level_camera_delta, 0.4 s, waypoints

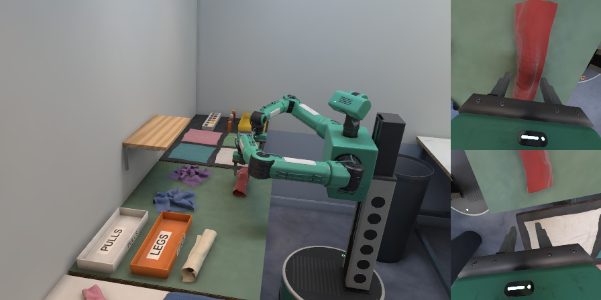R 210 838 1937, -1 100 -1, -98 -1 18, 40. L 131 887 1750, -1 100 1, 98 1 -18, 64. Base. Camera 1754, 2 39 92, 100 -5 0

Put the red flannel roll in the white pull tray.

R500500500 L501552499 B500500500
